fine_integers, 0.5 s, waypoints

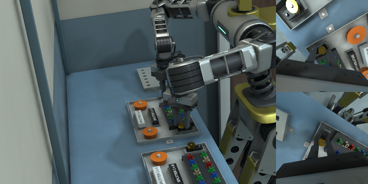R 287 -175 43, 0 0 -100, -66 75 0, 23. L 287 66 44, 0 0 -100, 72 -69 0, 32. Base. Camera 579 1427 897, -10 -88 -46, -98 16 -10
28673,-17522,4273,-11003,29419,9,2341,28684,6588,4378,28885,12344,-54,3228,0,0,0

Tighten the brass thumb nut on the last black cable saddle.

28645,-17516,4281,6968,30622,2,1741,28624,6615,4385,30923,-5531,-36,1666,-1,-3,0
